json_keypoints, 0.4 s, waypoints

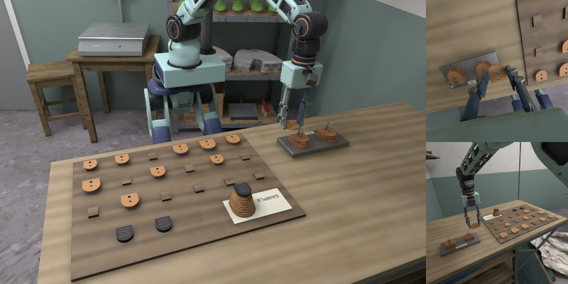R 592 190 935, 0 0 -100, 0 -100 0, 48. Base. Camera 1287 -323 1407, -78 29 -56, 33 94 2
{"arm": {"points": [591.6, 190.1, 1055.0, 592.0, 223.9, 935.0, 592.2, 156.4, 935.0]}, "base": [0.0, 0.0, 0.000]}

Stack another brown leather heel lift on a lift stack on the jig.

{"arm": {"points": [587.3, 325.5, 1052.9, 588.0, 356.6, 933.1, 588.2, 296.1, 932.7]}}
